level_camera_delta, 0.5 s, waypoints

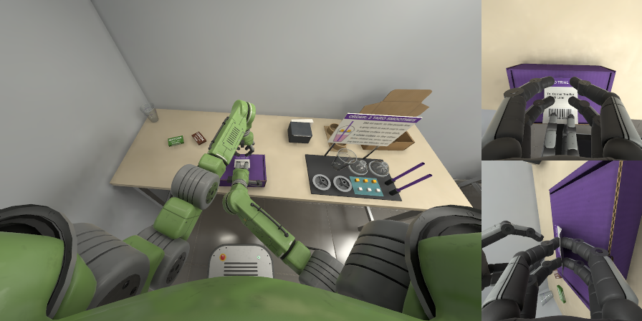R 9 663 391, 9 52 85, -6 85 -52, 0, tips 19 -7 146, 18 5 146, -18 8 144, -18 -5 145. L 9 640 467, 0 100 6, 100 0 -2, 23, tips 19 19 146, 18 -19 146, -18 -19 147, -18 19 147. Base. Head 0 57. Camera 778, 0 84 54, 100 0 0

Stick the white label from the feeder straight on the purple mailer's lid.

R500511502470500503500t500505498i500493497m500496499r500504498 L499538486t500500500i500500500m500500500r500500500 B500500500
